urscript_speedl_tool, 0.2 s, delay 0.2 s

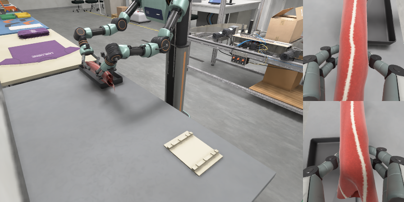R -393 486 1195, 39 77 -51, -79 -1 -61, 43, tips 0 -30 145, 12 33 147, -12 28 146. L -287 486 1059, -40 76 51, 79 0 62, 42, tips 0 30 145, 12 -32 146, -12 -26 146. Base. Camera 620, -1 54 84, 100 1 0

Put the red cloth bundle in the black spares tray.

speedl(in_tool([-0.169, -0.019, -0.140, 0.00, 0.00, 0.00]), a=5) # right
rq_move(198) # right
set_thumb([0.000, 0.000, 0.000]) # right
set_index([0.000, 0.000, 0.000]) # right
set_middle([0.000, 0.000, 0.000]) # right
speedl(in_tool([0.167, 0.016, 0.142, 0.00, 0.00, 0.00]), a=5) # left
rq_move(201) # left
set_thumb([0.000, 0.000, 0.000]) # left
set_index([0.000, 0.000, 0.000]) # left
set_middle([0.000, 0.000, 0.000]) # left
set_base([0.000, 0.000, 0.00])
